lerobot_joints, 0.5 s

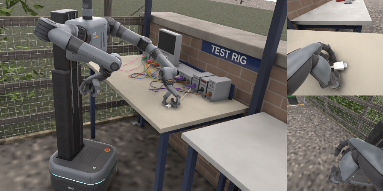R joints 83 110 -104 120 -86 102 45, 279 -436 990, 4 -47 -88, -97 19 -15, 18, tips 17 23 108, 26 71 109, 6 44 75, -13 40 67. L joints 62 29 -75 59 -99 29 -143, 639 -72 839, -15 -45 -88, -98 19 6, 19, tips 17 -22 107, 26 -71 109, 6 -44 75, -13 -40 67. Torso joints 676. Base. Camera 856 -1545 1568, -23 88 -41, 96 28 7
{"right_j1.pos": 83.3, "right_j2.pos": 110.2, "right_j3.pos": -104.0, "right_j4.pos": 120.1, "right_j5.pos": -85.7, "right_j6.pos": 102.0, "right_j7.pos": 44.6, "right_grip.pos": 19, "right_thumb_x.pos": 17.3, "right_thumb_y.pos": 22.5, "right_thumb_z.pos": 107.8, "right_index_x.pos": 26.1, "right_index_y.pos": 70.5, "right_index_z.pos": 109.1, "right_middle_x.pos": 5.6, "right_middle_y.pos": 43.9, "right_middle_z.pos": 74.5, "right_ring_x.pos": -13.1, "right_ring_y.pos": 40.0, "right_ring_z.pos": 67.0, "left_j1.pos": 62.3, "left_j2.pos": 29.4, "left_j3.pos": -74.7, "left_j4.pos": 58.7, "left_j5.pos": -99.4, "left_j6.pos": 29.3, "left_j7.pos": -142.9, "left_grip.pos": 20, "left_thumb_x.pos": 17.1, "left_thumb_y.pos": -21.7, "left_thumb_z.pos": 107.2, "left_index_x.pos": 26.2, "left_index_y.pos": -71.4, "left_index_z.pos": 109.0, "left_middle_x.pos": 5.6, "left_middle_y.pos": -43.8, "left_middle_z.pos": 74.8, "left_ring_x.pos": -13.1, "left_ring_y.pos": -39.9, "left_ring_z.pos": 66.5, "t1.pos": 676.4, "forward.pos": 0.0, "left.pos": 0.0, "turn_left.pos": 0.0}

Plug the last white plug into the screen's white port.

{"right_j1.pos": 83.3, "right_j2.pos": 110.0, "right_j3.pos": -104.0, "right_j4.pos": 119.9, "right_j5.pos": -85.6, "right_j6.pos": 102.1, "right_j7.pos": 44.6, "right_grip.pos": 19, "right_thumb_x.pos": 17.3, "right_thumb_y.pos": 22.3, "right_thumb_z.pos": 107.8, "right_index_x.pos": 25.8, "right_index_y.pos": 70.7, "right_index_z.pos": 109.1, "right_middle_x.pos": 5.6, "right_middle_y.pos": 43.9, "right_middle_z.pos": 74.6, "right_ring_x.pos": -13.0, "right_ring_y.pos": 40.0, "right_ring_z.pos": 66.9, "left_j1.pos": 62.0, "left_j2.pos": 29.0, "left_j3.pos": -74.6, "left_j4.pos": 57.8, "left_j5.pos": -98.8, "left_j6.pos": 29.1, "left_j7.pos": -143.9, "left_grip.pos": 11, "left_thumb_x.pos": 17.1, "left_thumb_y.pos": -26.7, "left_thumb_z.pos": 107.7, "left_index_x.pos": 25.8, "left_index_y.pos": -62.1, "left_index_z.pos": 109.0, "left_middle_x.pos": 5.6, "left_middle_y.pos": -43.8, "left_middle_z.pos": 74.9, "left_ring_x.pos": -13.4, "left_ring_y.pos": -39.9, "left_ring_z.pos": 66.7, "t1.pos": 676.4, "forward.pos": 0.0, "left.pos": 0.0, "turn_left.pos": 0.0}
